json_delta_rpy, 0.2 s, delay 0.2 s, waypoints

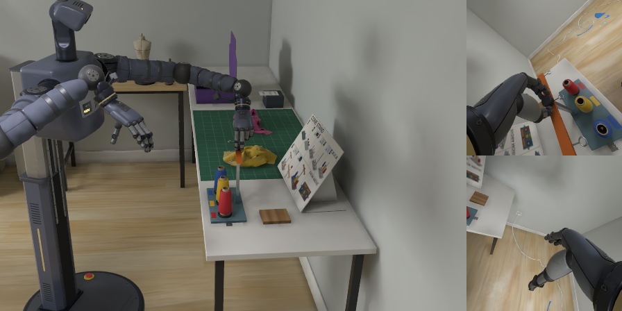R 439 -321 1248, 0 0 -100, 100 0 0, 96, tips 15 -12 123, 21 106 124, 4 106 125, -13 107 122, -28 104 102. L 637 200 1050, 0 0 -100, -31 95 0, 24, tips 15 -28 124, 24 -68 125, 6 -66 125, -10 -42 56, -22 -42 51. Base. Camera 1103 -1666 1903, -23 88 -42, 96 26 2

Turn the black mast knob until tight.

{"right": {"position": {"x": 0.9, "y": 0.0, "z": -0.1}}, "left": {"position": {"x": 1.9, "y": 0.5, "z": 8.0}, "rotation": {"roll": 0.2, "pitch": 0.1, "yaw": 29.6}, "grip": 0.36, "thumb": {"thumb_x": 0.0, "thumb_y": 6.0, "thumb_z": 0.0}, "index": {"index_x": 0.0, "index_y": -3.8, "index_z": 0.0}, "middle": {"middle_x": 0.0, "middle_y": -6.0, "middle_z": 0.0}, "ring": {"ring_x": 0.0, "ring_y": 1.0, "ring_z": 4.0}, "little": {"little_x": 0.0, "little_y": 1.0, "little_z": 4.0}}}
